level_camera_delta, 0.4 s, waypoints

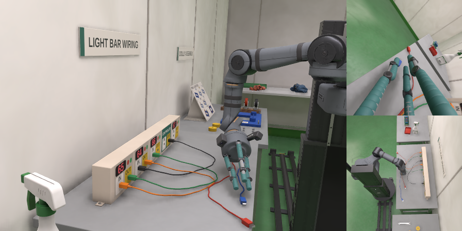R 226 391 888, -2 40 -92, -1 -92 -40, 30. Base. Camera 442, 1 21 98, 100 -4 0

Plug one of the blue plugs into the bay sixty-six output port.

R499523486500502500500 B500500500
